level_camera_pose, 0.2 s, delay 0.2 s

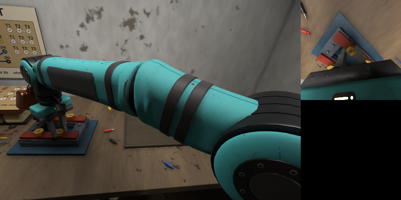R -300 390 435, 0 100 -1, -49 0 -87, 27. Camera 465, 3 48 87, 100 -7 0
R425598359500600499451500413027

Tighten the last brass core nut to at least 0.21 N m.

R425598358500600500400500499000
